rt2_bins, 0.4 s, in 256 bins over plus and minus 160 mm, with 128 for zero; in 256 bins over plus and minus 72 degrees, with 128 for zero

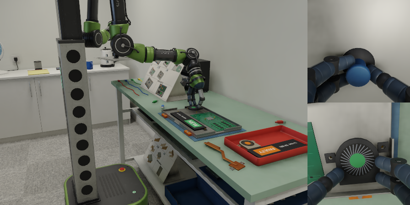R 425 -349 43, 1 1 -100, 0 100 1, 39, tips 0 -27 145, 12 29 147, -12 29 147. L 236 467 213, 0 0 -100, -8 100 0, 11, tips 0 16 144, 12 -13 145, -12 -12 145. Base. Camera -229 -1369 423, 37 88 -30, 92 -39 -1

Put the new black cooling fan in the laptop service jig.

0 128 128 120 128 128 128 207 128 128 128 128 128 128 128 128 128 128 128 128 128 128 128 255 128 128 128 128 128 128 128 128 128 128 128 128
